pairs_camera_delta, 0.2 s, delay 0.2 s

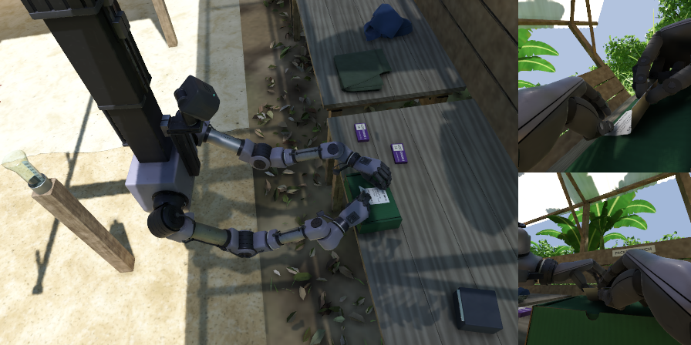R 400 89 1423, 52 -49 70, 53 -45 -71, 0, tips 15 43 123, 21 54 125, 5 54 125, -12 43 56, -28 40 51. L 484 55 1438, 64 75 19, -41 12 91, 10, tips 15 -34 125, 22 -60 125, 5 -60 125, -12 -60 121, -31 -61 109. Base. Camera 1346, -11 -58 -81

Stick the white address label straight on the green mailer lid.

R: position x=+0 y=+0 z=+1 rotation rx=-0.1 ry=-0.1 rz=-0.1 grip=+1 thumb thumb_x=+2 thumb_y=+10 thumb_z=-4 index index_x=-1 index_y=-7 index_z=-3 middle middle_x=+0 middle_y=-4 middle_z=-2 ring ring_x=+0 ring_y=+0 ring_z=+1 little little_x=+0 little_y=+0 little_z=+0 | L: position x=+1 y=+3 z=+4 grip=+1 thumb thumb_x=+0 thumb_y=+1 thumb_z=+0 index index_x=+0 index_y=+0 index_z=+0 middle middle_x=+0 middle_y=+0 middle_z=+0 ring ring_x=+0 ring_y=-1 ring_z=+0 little little_x=+0 little_y=+0 little_z=+0 | base forward=+0 left=+0 turn_left=+0.0
